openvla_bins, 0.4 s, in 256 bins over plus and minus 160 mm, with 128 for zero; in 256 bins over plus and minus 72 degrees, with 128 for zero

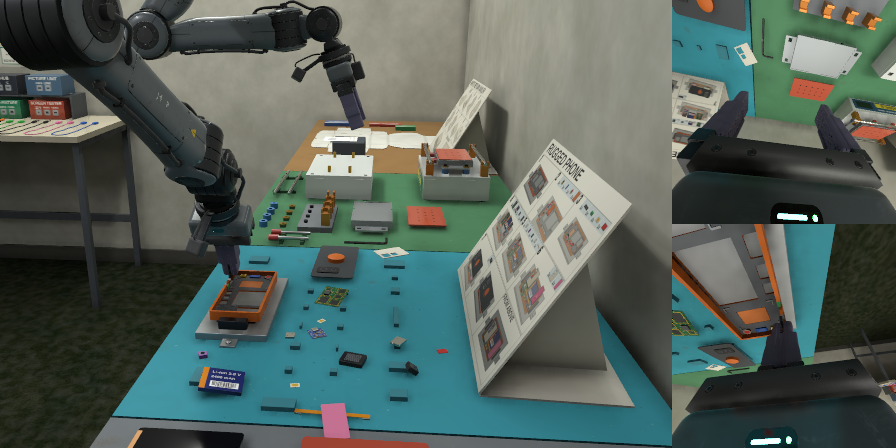R -182 71 1071, 3 72 69, -100 -2 7, 3. L 46 -226 1331, 34 90 27, 7 -31 95, 94. Base. Camera 458, 1 -95 -31

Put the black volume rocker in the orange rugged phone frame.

128 130 129 128 128 128 9 128 128 128 128 128 128 255 128 128 128
